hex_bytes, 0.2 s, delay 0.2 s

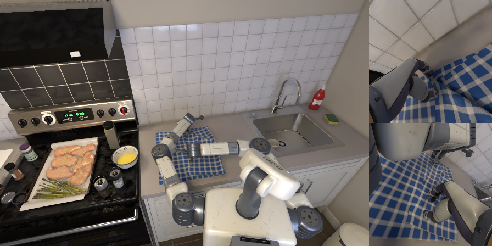R 23 895 766, 0 100 0, 6 0 100, 30, tips 15 24 124, 23 70 125, 6 69 125, -10 40 66, -21 39 60. L -10 952 1095, 0 100 1, 36 1 -93, 42, tips 15 -19 124, 23 -77 125, 6 -74 126, -10 -40 66, -22 -39 59. Base. Camera 1878, -1 62 78, 100 2 0

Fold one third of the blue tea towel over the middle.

800800800800800800AFD8008008008008008008008008008008008008008008007EC7E48047E980677B6707FE8257FF8008008008007E1800800800800800800800800800800
